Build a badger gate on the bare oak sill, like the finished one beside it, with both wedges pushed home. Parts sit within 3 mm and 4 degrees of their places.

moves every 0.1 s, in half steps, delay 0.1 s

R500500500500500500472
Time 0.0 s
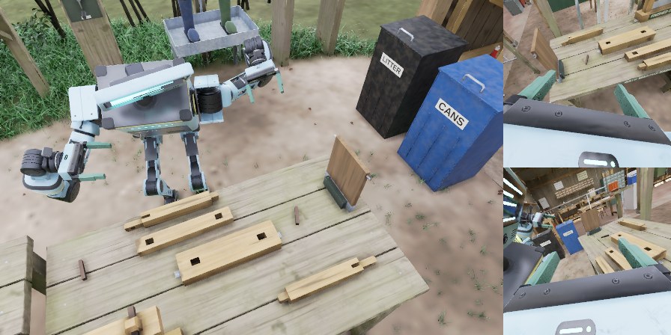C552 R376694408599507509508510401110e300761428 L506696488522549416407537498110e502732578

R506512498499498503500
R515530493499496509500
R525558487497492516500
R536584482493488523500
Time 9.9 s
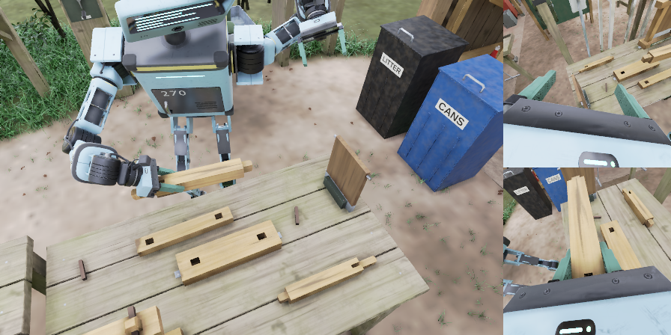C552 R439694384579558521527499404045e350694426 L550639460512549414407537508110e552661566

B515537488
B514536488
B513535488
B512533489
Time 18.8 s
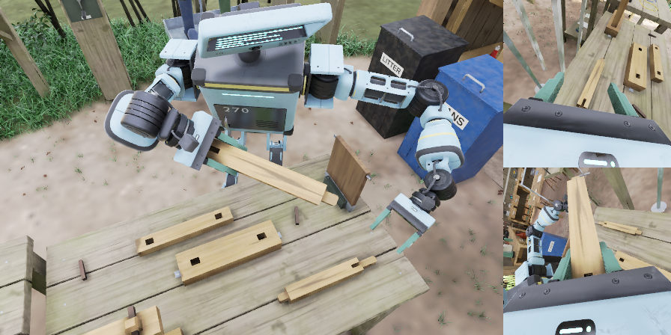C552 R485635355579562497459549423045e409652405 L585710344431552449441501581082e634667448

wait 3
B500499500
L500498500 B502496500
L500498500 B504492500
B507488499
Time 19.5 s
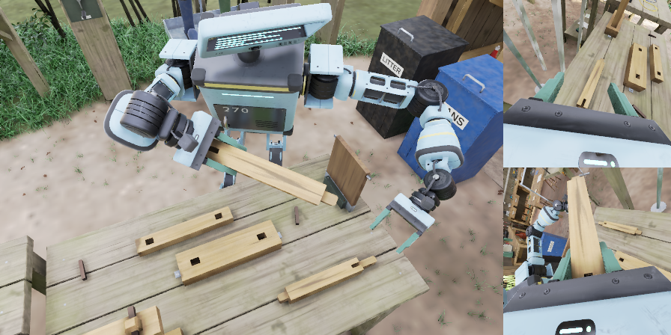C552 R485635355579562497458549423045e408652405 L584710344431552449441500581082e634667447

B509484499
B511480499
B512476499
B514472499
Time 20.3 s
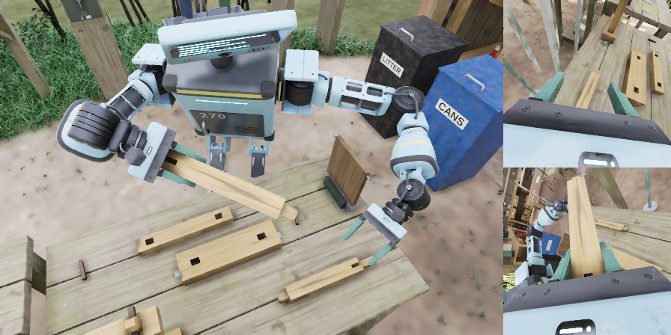C552 R462635347579562496458549424045e387652398 L561710335431552450441500581082e613667439

B519462498
B520461499
B520461499
B520462498
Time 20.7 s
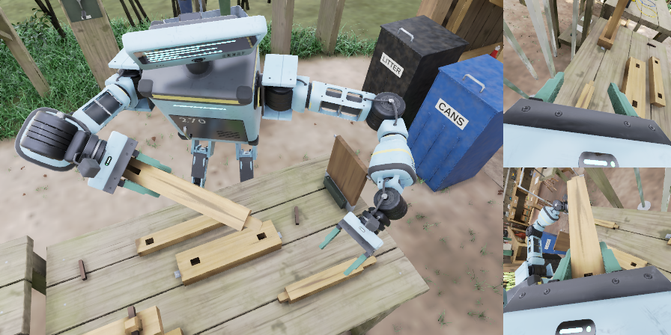C552 R443635341579562496458549424045e370652392 L543710328431552450442501581082e596667432

B519462498
B519463498
B518465499
B517467499
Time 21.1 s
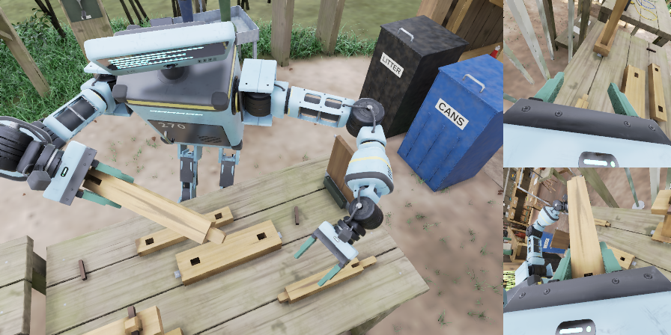C552 R425635335579562496457549424045e352652387 L525710322430552450442501582082e578667425

B516469499
B515472499
B513476499
B511479499
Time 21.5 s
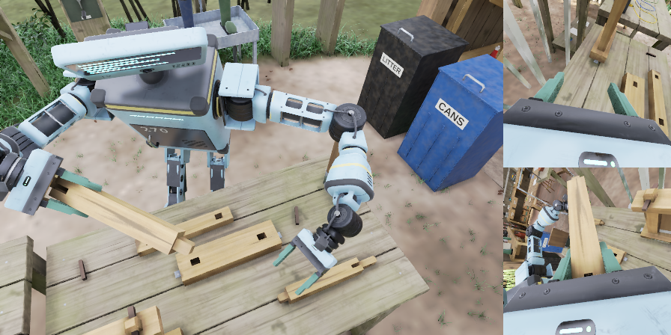C552 R410635329579562495457549424045e335652381 L509710316430552451442501582082e561667418

B509482499
B507486499
B505491499
B503495500
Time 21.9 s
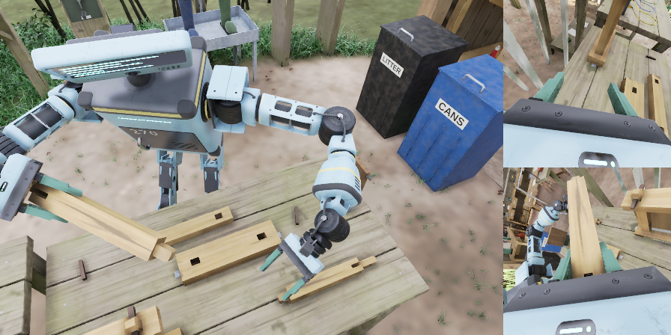C552 R403635327579562495457549424045e329652379 L503710314430552451443501582082e555667416

hold
hold
hold
hold
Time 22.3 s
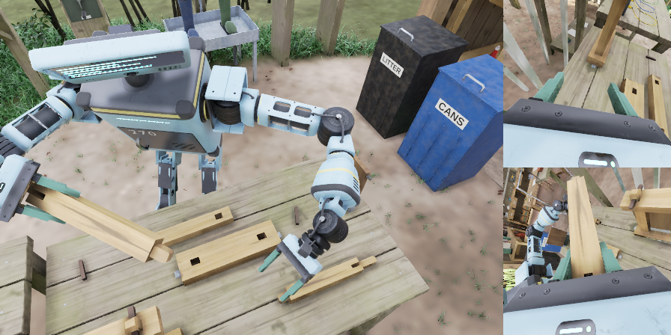C552 R403635327579562495457549424045e327652378 L502710313430552451443500582082e554667416

hold
L513512506503502497500
L529528511506506494500
L551546519511510488500
R500498500 L568558526513512483500
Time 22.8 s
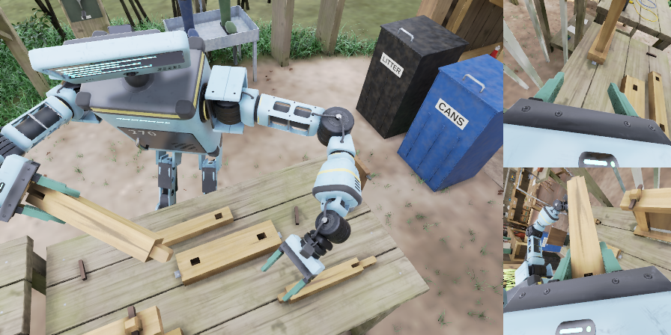C552 R403635327579562495457549424045e327652378 L507714315431556454445500584082e554668415

L583568534516514480500
L591572539516514478500
L594570542513514477500
L596568546513514477500
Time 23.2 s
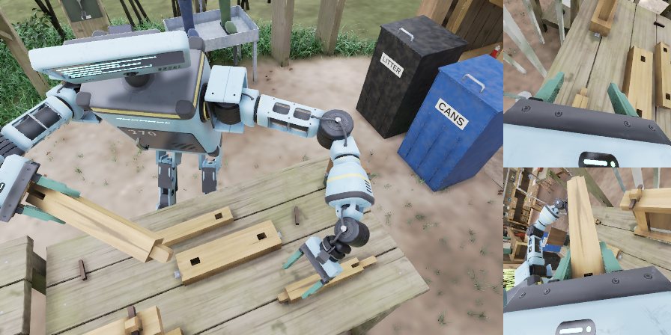C552 R403635327579562495457549424045e327652378 L525728322436570468453498588082e554669414

L596566546512512479500
L593566545508510478500
L583564540504508480500
L568558534504506482500
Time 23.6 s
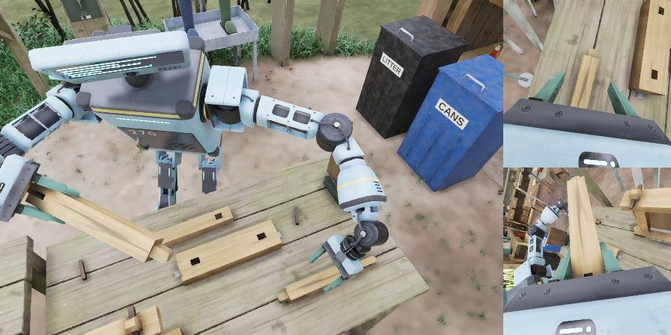C552 R403635327579562495457549424045e327652378 L545743332446581478461499592082e553671413

L546546523504504486500
L525534511501504489500
L509518503
L503506501
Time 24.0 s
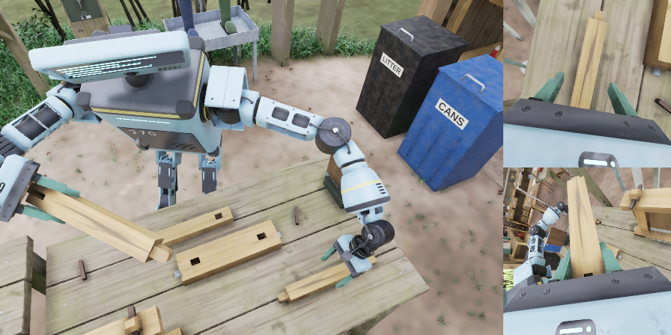C552 R403635327579562495457549424045e327652378 L553752336453586481464500593082e552673412

hold
hold
L496514499
L491530497
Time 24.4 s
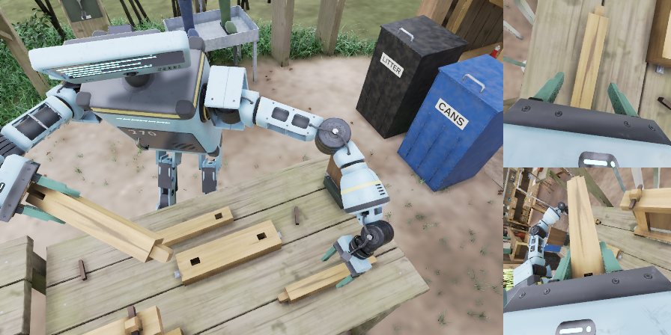C552 R403635327579562495457549424045e327652378 L553753336453586481464501593082e552673411

L486546496
L487552494e487516473
L488546496
L492532494
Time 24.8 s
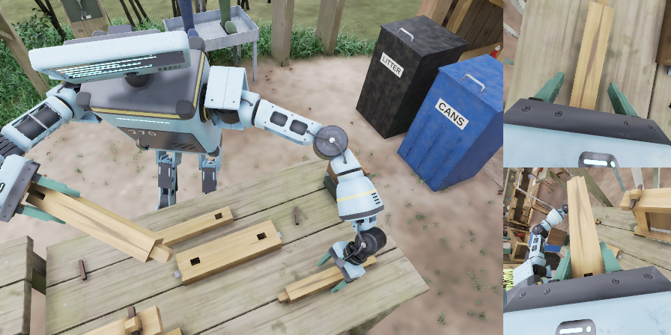C552 R403635327579562495457549424045e327652378 L550763335453586481464501593082e550677407

L494526500
L496522499
L496520499
L495516497500500500460
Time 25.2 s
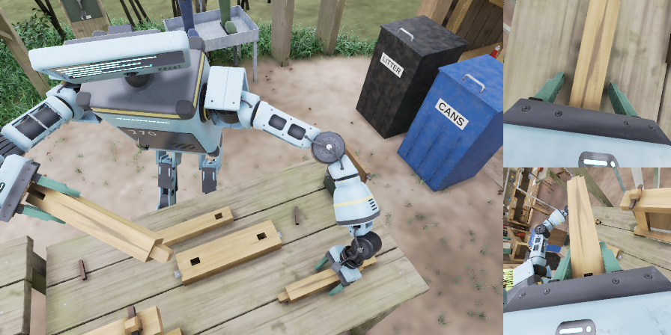C552 R403635327579562495457549424045e327652378 L549768335453586481464501593082e549679405

L497510499500500500460
L500502500500500500460
L500500500500500500460
L500500500500500500460
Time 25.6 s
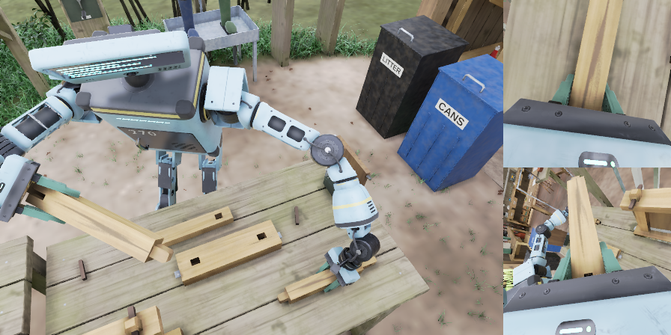C552 R403635327579562495457549424045e327652378 L549770334453586481464500593045e548680404

L500500500500500500490
L500498500500500500490
L500486500500500500490
L500468500
L500448500
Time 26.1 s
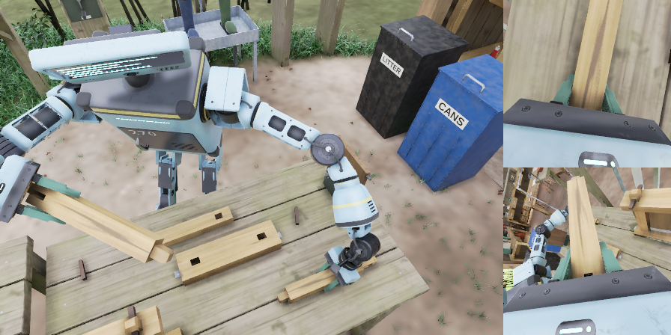C552 R403635326579562495457549424045e327652378 L549767334453586481464500593045e549679405

L501436502
L500438500
L498448501503498501500
L485460501509492503500
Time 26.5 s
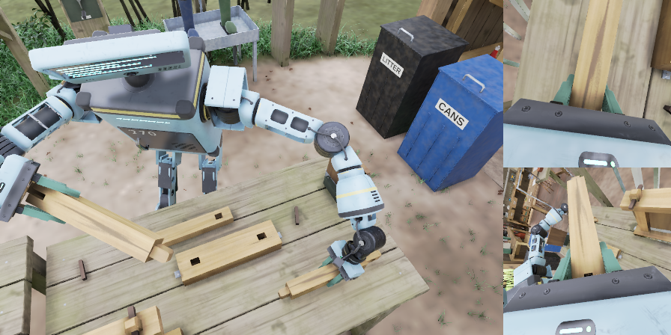C552 R403635327579562495457549424045e327652378 L549755334453586482463500593045e552673410

L470468499515484508500
L437470496525474513500
L407466493532468515500
L388466493537466515500
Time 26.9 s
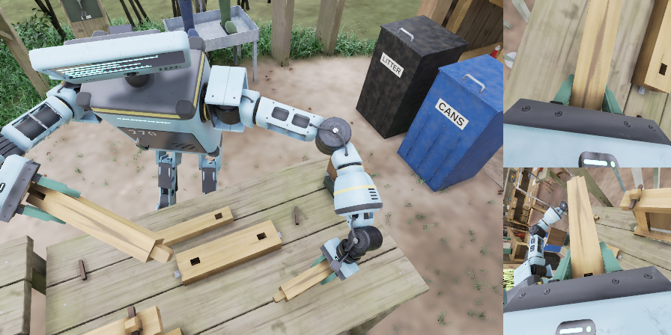C552 R403635327579562495457549424045e327652378 L536749333449585488448481583045e552672410

L380466494537464515500
L378466494538464513500
L379464496537464511500e490490476
L379462498537462511500e488490470
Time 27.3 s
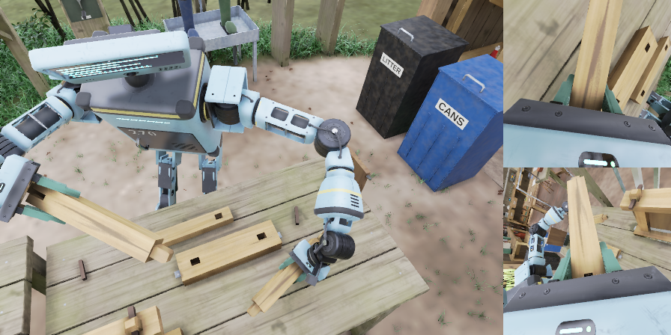C552 R403635327579562495457549424045e327652378 L514743332444583496433458562045e551671408

L380458500539462510500e485492469
L383456503541462509500e483496468
L384448501539460510500e482490466
L386446506541460509500
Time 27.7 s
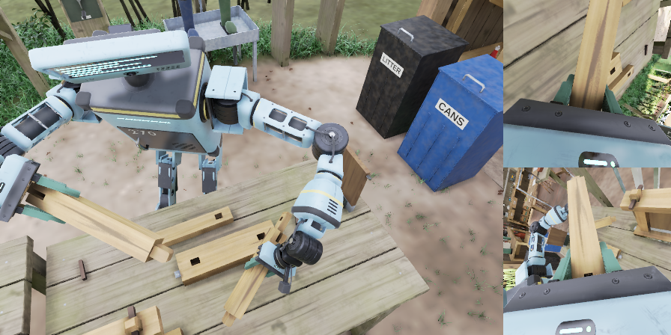C552 R403635327579562495457549424045e327652378 L485733332438578504424439521045e547669399

L389440510542462507500
L400440510538466506500
L415446510531472504500
L439458508522480503500
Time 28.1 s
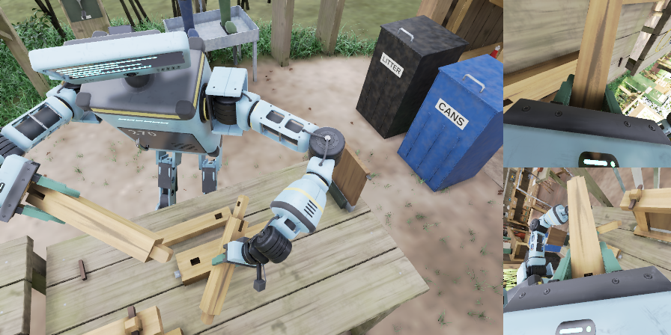C552 R403635327579562495457549424045e328652378 L465722334434574509425435487045e544667394

L461470504514488504500
L482484504507494502500
L494494502
hold
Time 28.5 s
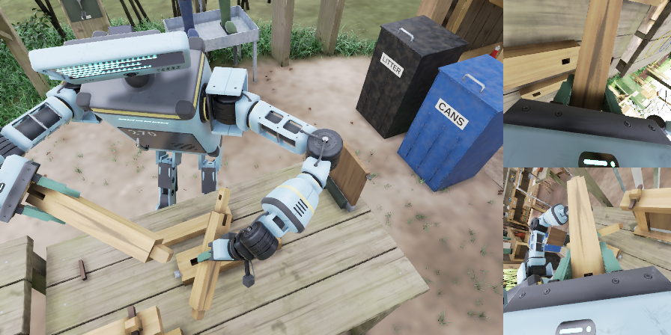C552 R403635327579562495457549424045e327652378 L458717335432573510428436475045e541665391

hold
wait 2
B497502502
B490507507
B480513514
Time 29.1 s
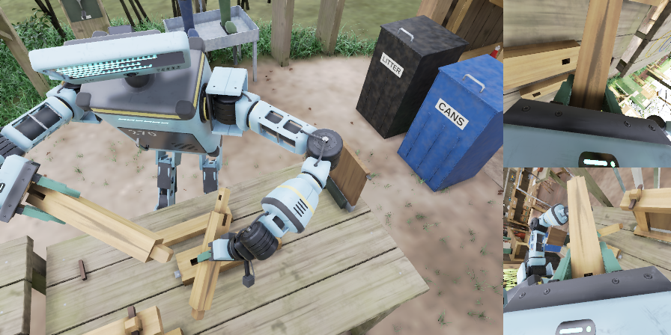C552 R403635327579562495457549424045e328652379 L458718335432573510428436475045e542665391

B470519522
B460525529
B453529533
B449531536
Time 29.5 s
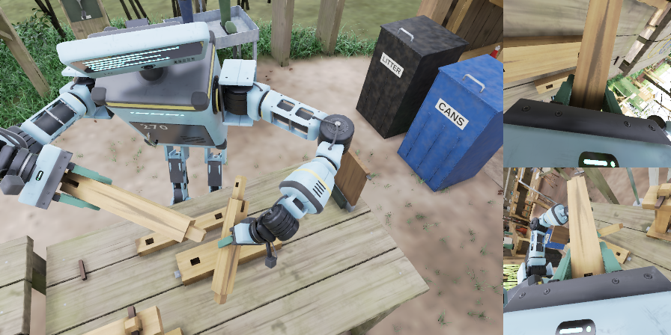C552 R420635337579562500462549422045e342652384 L475718348432573506429436471045e555665410

B448532538
B448532538
B451531535
B456527531
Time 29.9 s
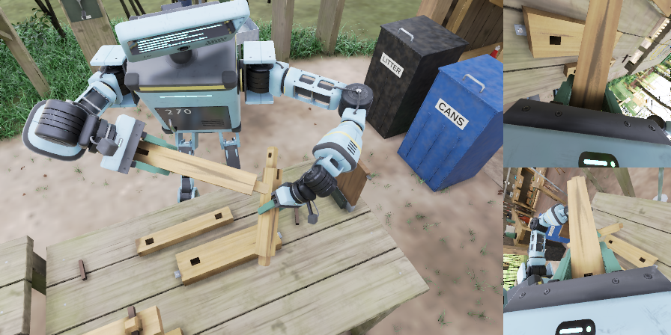C552 R455635362578562510472549418045e374652401 L507718381431573497434436462045e581665455

B464523527
B473517520
B483511513
B493505505
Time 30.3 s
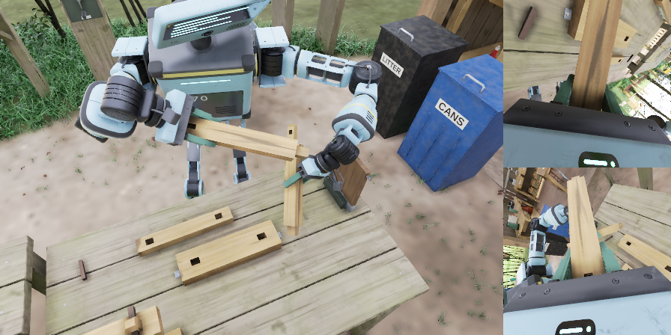C552 R473635379577562515478549416045e387652410 L524717401432572492437435458045e591665477

hold
hold
hold
hold
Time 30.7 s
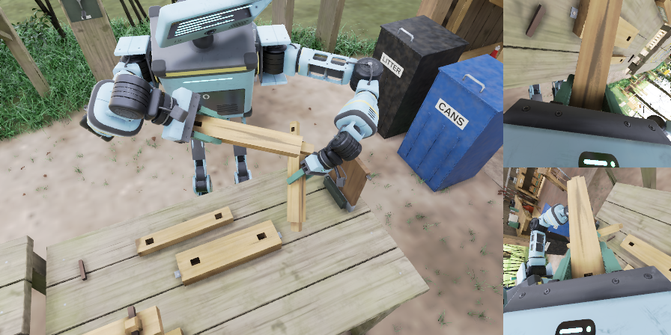C552 R474635379577562516478549416045e387652410 L525718401432573492436436457045e591665477

hold
hold
hold
L484496491504494501500
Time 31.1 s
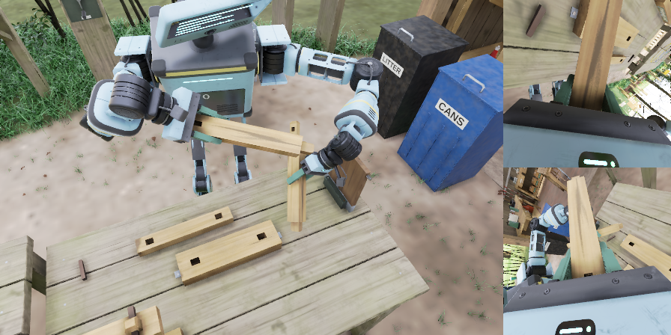C552 R474635380577562516478549416045e388652410 L525718402432573492437436457045e591665477

L468492481508486499500
L445488468513476500500
L427484459520468502500
R498498501 L411482454525462504500
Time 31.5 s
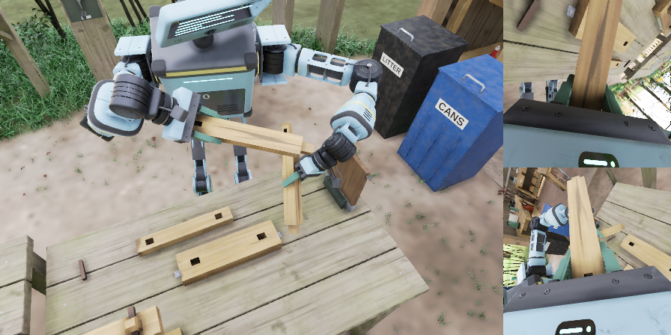C552 R474635380577562516478549416045e388652410 L519717398433573489441439447045e589664472

L402480453527458506500e456470430
L397478456528456509500
L396478461530456513500
L393482464531456517500
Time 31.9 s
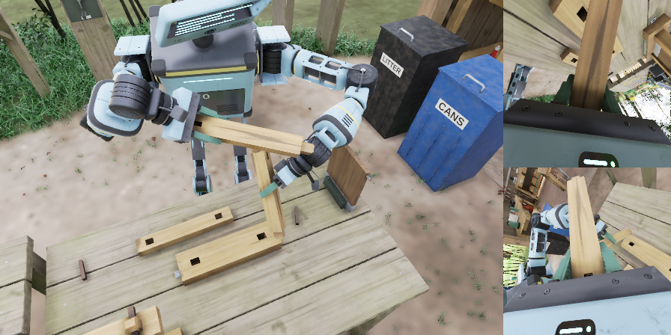C552 R474635380577562516478549416045e387652410 L498713388434573485464451421045e580659458

L389480463530458520500
L389480465528460522500
L389482465527462525500
L389486463527462529500
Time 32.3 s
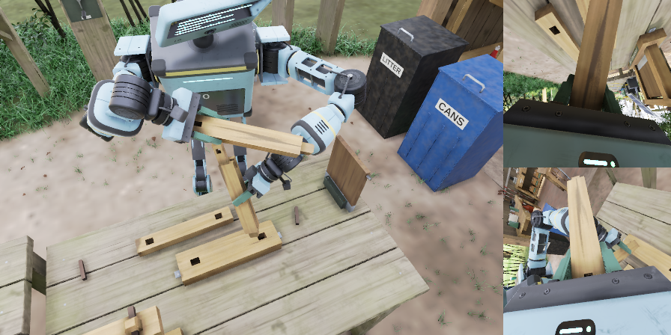C552 R474635380577562516478549416045e388652410 L475710380429568480497468405045e567655445

L394492460525464532500
L410500456523468530500
L430506456519472525500
L456510462513480519500
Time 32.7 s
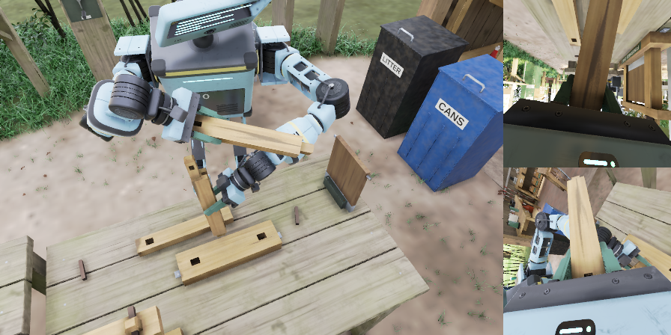C552 R474635380577562516478549416045e387652410 L450709370421555472528492404045e550659433

L475508470507486515500
L492504484
hold
L502498499500500500500
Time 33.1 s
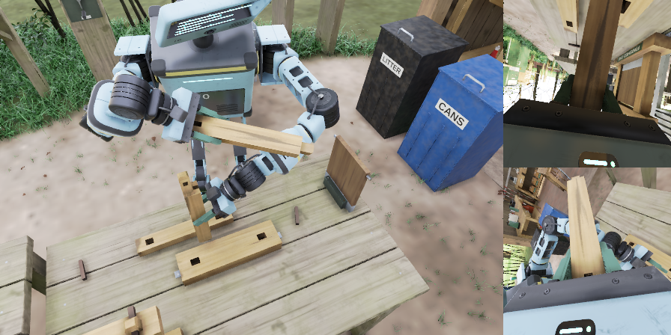C552 R474635380577562516478549416045e387652410 L445710365419550468537500407045e546662431

hold
hold
hold
hold
L493500485
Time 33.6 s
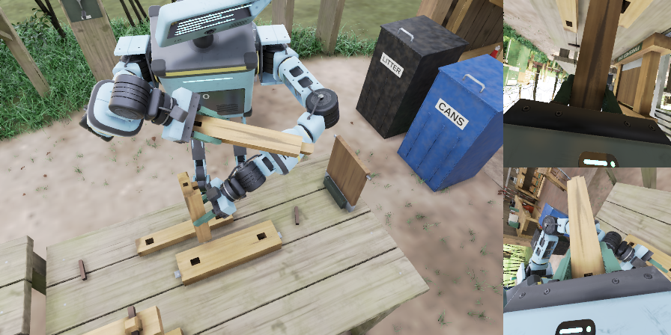C552 R474635380577562516478549416045e387652410 L445711365419550468536500407045e546662431

L485504467
L477506451
L473506444
L473508446
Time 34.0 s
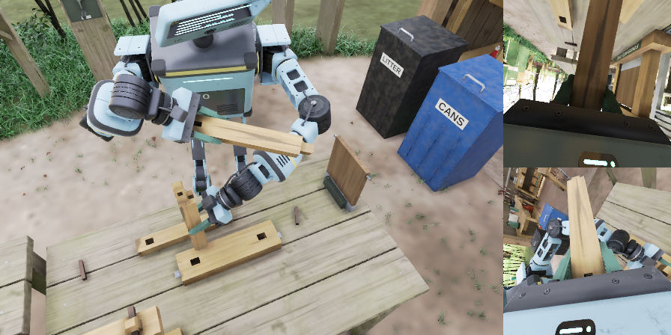C552 R474635379577562516478549416045e387652410 L441712355419550469536500407045e537668428

L478510454498498501500
L487514473
L494518489
L501520496
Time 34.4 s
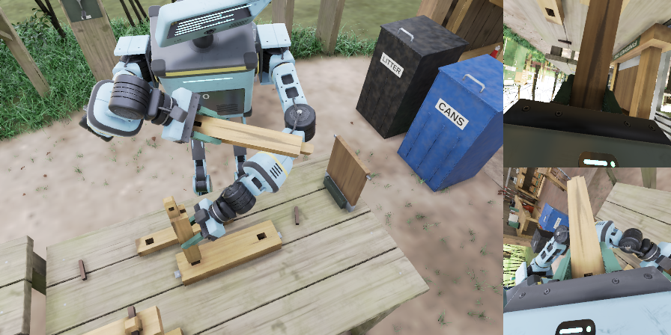C552 R474635380577562516478549416045e387652410 L438715349420550468537500407045e530673426

L500518500
L501518502
L501518502
L502526499
